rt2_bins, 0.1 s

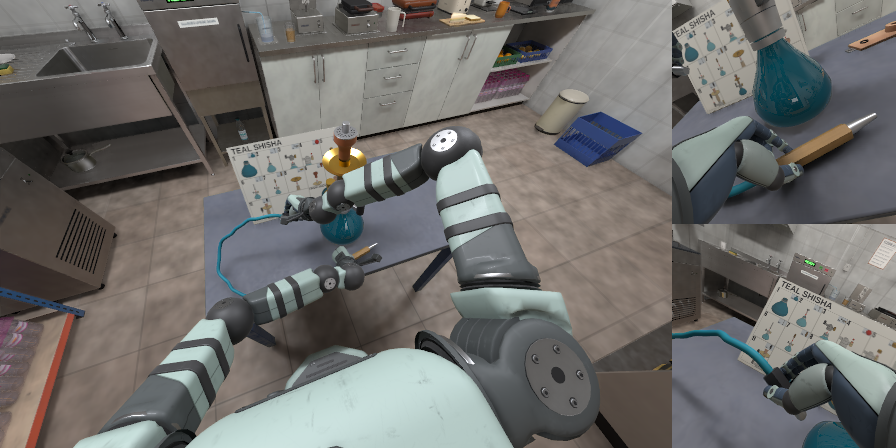R 575 -18 891, 13 47 -87, 99 -4 13, 16, tips 15 24 104, 13 53 105, 3 51 105, -10 50 101. L 439 -185 744, 13 -39 -91, -95 -31 0, 8, tips 12 -23 104, 13 -49 105, 6 -38 53, -8 -36 47. Base. Head -19 55. Camera 123 -25 1459, 54 -19 -82, -33 -95 0

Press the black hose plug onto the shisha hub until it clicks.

0 120 122 138 142 125 125 252 128 128 128 128 128 128 128 128 128 128 128 128 129 127 128 128 128 131 255 129 128 127 128 128 128 128 128 128 128 128 128 128 128 128 128 128
